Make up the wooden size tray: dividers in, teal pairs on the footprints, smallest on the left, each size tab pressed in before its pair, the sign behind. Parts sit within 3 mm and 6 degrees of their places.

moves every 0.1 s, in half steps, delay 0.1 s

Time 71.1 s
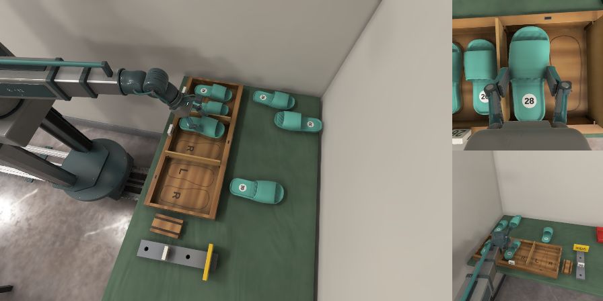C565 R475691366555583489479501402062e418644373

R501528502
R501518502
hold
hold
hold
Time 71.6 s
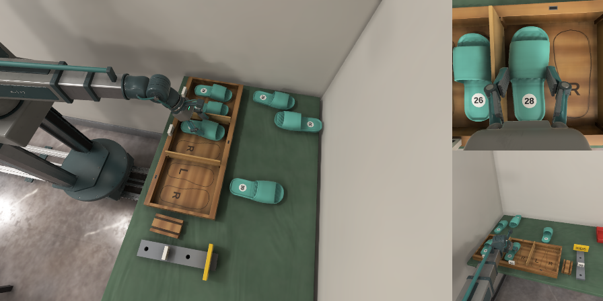C565 R475695366555583489480501402062e418647373

R500500500500500500510
R500500500500500500505
hold
hold
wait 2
R499466498
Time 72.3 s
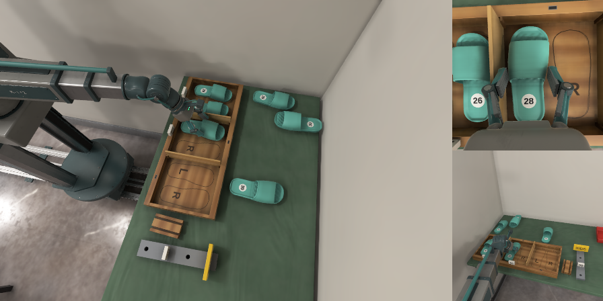C565 R475696366555583489480500402067e418647373

R503434496500500500513
R524414508
R550418523500502500500
R584444544500504500500
R603468559
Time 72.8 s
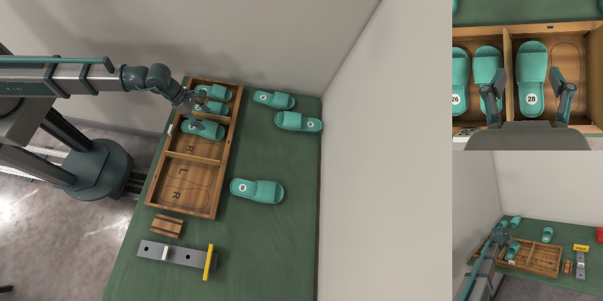C565 R481682369555583489479500402080e424636376

R614488567500504500500
R618498572499504498500
R619504573500504500500
R619506573500504500500
R617506574500504500500
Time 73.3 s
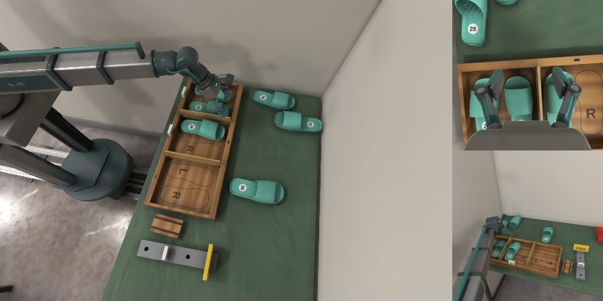C565 R502681381555583487477500403080e443634386

R617504574
R617504574499504498500
R619504573
R619504573500504500500
R614504572502504499500
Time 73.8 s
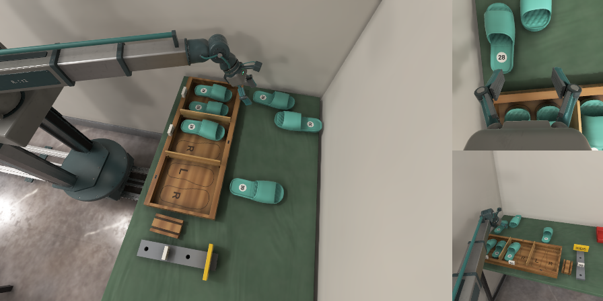C565 R525682396555582485474500403080e467635400

R599504561
R579504549
R551502532500502500500
hold
hold
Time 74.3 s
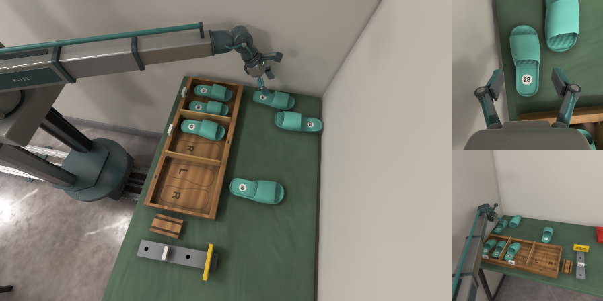C565 R543683406554583484472500404080e486636411

hold
hold
R512524496
R525548492
R535566489
R535568489
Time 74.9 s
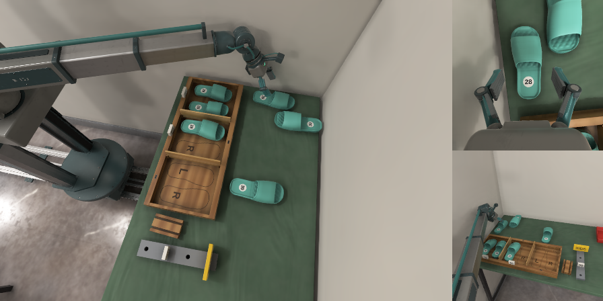C565 R544685406554583484472500404080e489638411

R530560489
R527552491
R520536494
hold
hold
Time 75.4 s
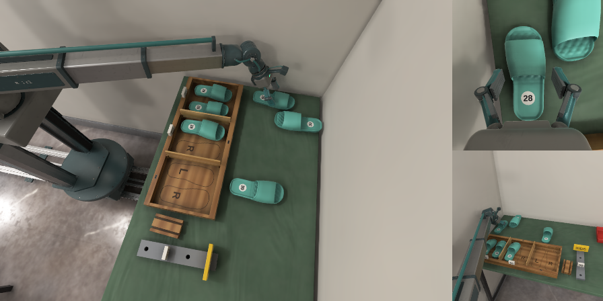C565 R550697404554583484472500404080e495649409

R500502500500498500460
R500502500500498500460
R500500500500500500460
R500500500
R500500500500500500460
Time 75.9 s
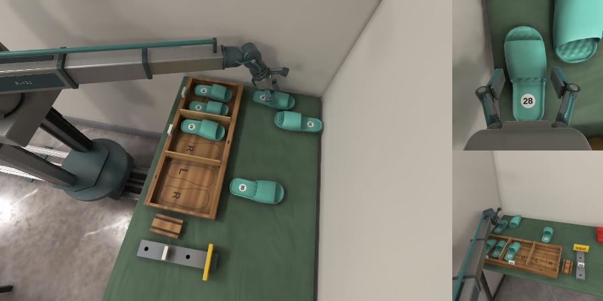C565 R551698404554583484472500404074e495650409

R500500500500500500460
R500500500500500500490
R500500500500500500490
R500500500500500500490
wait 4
R500466500
R497432499
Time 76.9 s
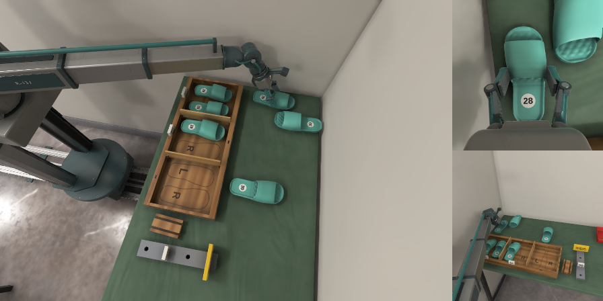C565 R551698404554583484472500404062e495650409

R486400489
R467390476
R441412456500498500500
R416438438
R398468425500496500500
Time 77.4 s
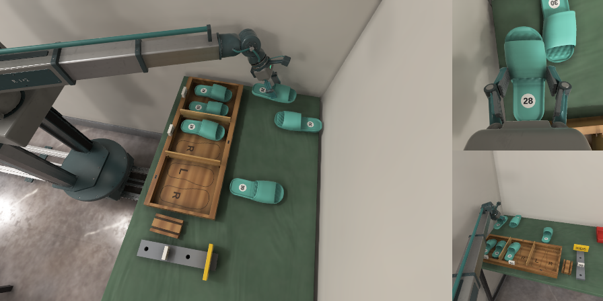C565 R547681401554583484472500404062e491635406

R390486418
R389498416500496500500
R387502417
R388504414
R386504415500498500500
